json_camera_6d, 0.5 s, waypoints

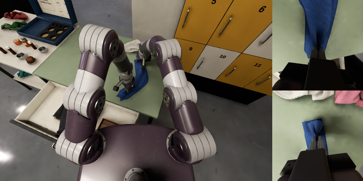R 45 -208 913, -4 17 98, 99 -12 6, 7. L -53 -4 804, 0 49 87, 64 67 -38, 7. Base. Head 0 60. Camera 864, 0 -50 -87
{"right": {"position": [0.045, -0.208, 0.913], "rotation": [-0.126, -0.978, 0.166, 0.991, -0.118, 0.062], "gripper": 0.007}, "left": {"position": [-0.053, -0.004, 0.804], "rotation": [0.767, -0.560, 0.312, 0.641, 0.667, -0.380], "gripper": 0.007}, "base": [0.000, 0.000, 0.000], "head": [-0.002, 1.048]}

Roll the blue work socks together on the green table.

{"right": {"position": [0.033, -0.201, 0.935], "rotation": [-0.125, -0.978, 0.166, 0.991, -0.116, 0.062], "gripper": 0.014}, "left": {"position": [-0.065, 0.002, 0.825], "rotation": [0.767, -0.560, 0.313, 0.642, 0.666, -0.380], "gripper": 0.014}, "base": [0.000, 0.000, 0.000], "head": [-0.002, 1.048]}
